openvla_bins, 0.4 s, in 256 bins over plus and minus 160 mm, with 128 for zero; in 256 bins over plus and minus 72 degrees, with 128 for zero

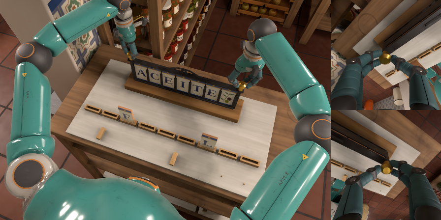R 263 -91 901, 3 49 87, 98 -18 7, 17, tips 0 -18 145, 12 16 146, -12 17 146. L -130 -214 984, 3 50 87, 48 75 -45, 17, tips 0 18 145, 12 -16 146, -12 -17 146. Base. Camera 941, -2 -50 -86

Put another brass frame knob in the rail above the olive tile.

129 127 129 130 169 200 6 128 128 128 128 128 128 128 128 128 126 129 128 130 170 201 5 128 128 128 128 128 128 128 128 128 128 128 128
